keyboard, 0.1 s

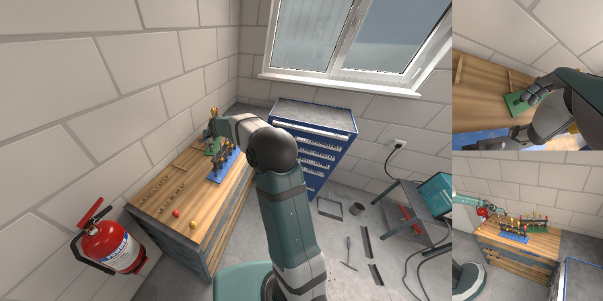R -91 524 655, 3 100 9, -44 -7 90, 48, tips 15 15 124, 24 78 125, 7 78 125. Base. Head -3 41. Camera 781, 0 65 76, 100 0 0

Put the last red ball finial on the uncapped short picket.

> a11 f9 s19 q1
